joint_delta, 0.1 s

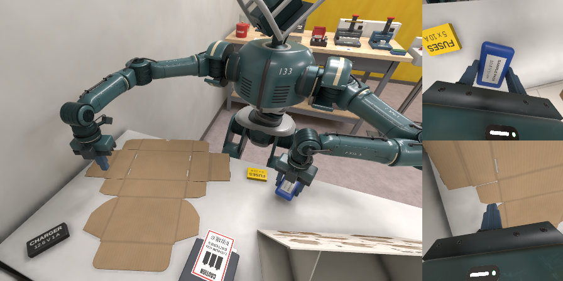R joints 93 47 -93 60 92 -90 -11, 575 -393 114, 1 0 -100, -41 91 0, 0. L joints 77 54 -87 130 79 -89 65, 336 182 48, 1 -1 -100, 19 98 0, 57. Torso joints 382. Base. Camera 823 128 628, -67 -33 -66, -44 90 0

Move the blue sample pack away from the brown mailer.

R500499500499500500499501 L465547486517460527539485 B500500500
